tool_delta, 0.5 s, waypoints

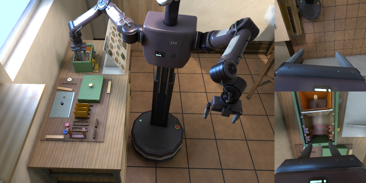R -451 1234 1375, 0 100 0, 100 0 4, 56. L 359 862 552, 0 100 0, 98 0 -21, 110. Base. Camera 2266, 0 77 63, 100 1 0

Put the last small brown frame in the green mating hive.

R299505506500500503500 L499499500 B500500500
